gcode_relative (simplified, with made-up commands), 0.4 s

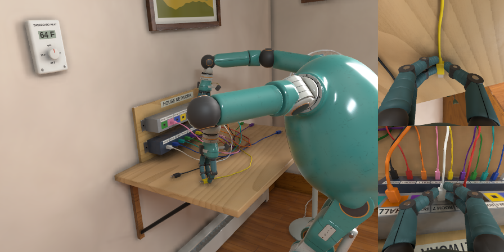R 634 -87 177, 11 13 -98, -11 99 12, 8, tips 0 -12 145, 12 12 147, -12 15 147. L 359 306 18, 9 9 -99, -85 52 -3, 9, tips 0 13 145, 12 -12 146, -12 -14 147. Base. Camera -298 1232 553, 59 -76 -27, -80 -60 -9

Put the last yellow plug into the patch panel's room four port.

T1 G91 G1 X0.0 Y0.0 Z0.0 A0.0 B0.0 C0.0 S0.0
T1 M100 (thumb) 0.0 -3.1 1.6
T1 M100 (index) 0.0 2.6 1.0
T1 M100 (middle) 0.0 2.1 0.7
T2 G91 G1 X0.2 Y-0.1 Z11.4 A0.0 B0.0 C0.0 S0.0
T2 M100 (thumb) 0.0 -2.4 -1.2
T2 M100 (index) 0.0 1.7 -1.0
T2 M100 (middle) 0.0 1.7 -0.7
